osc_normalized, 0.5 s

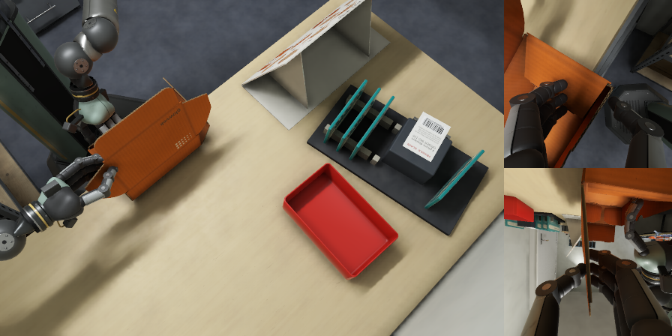R 368 -333 1008, 53 81 -25, -85 50 -17, 0, tips 0 -9 144, 23 7 147, 0 6 147, -23 6 147. L 288 -233 883, 14 -43 -89, -97 13 -21, 63, tips 0 41 145, 23 -39 147, 0 -40 147, -23 -40 147. Base. Camera 734 -577 1838, -7 34 -94, 98 19 -1

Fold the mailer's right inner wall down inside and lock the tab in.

[0.000, 0.000, 0.000, 0.000, 0.000, 0.000, 1.00, 0.000, 0.000, 0.000, 0.000, 0.000, 0.000, 0.000, 0.000, 0.000, 0.000, 0.000, 0.000, 0.014, 0.005, -0.064, -0.004, 0.265, 0.017, 0.01, 0.000, 0.000, 0.000, 0.000, 0.000, 0.000, 0.000, 0.000, 0.000, 0.000, 0.006, -0.001, 0.000, 0.000, 0.000]
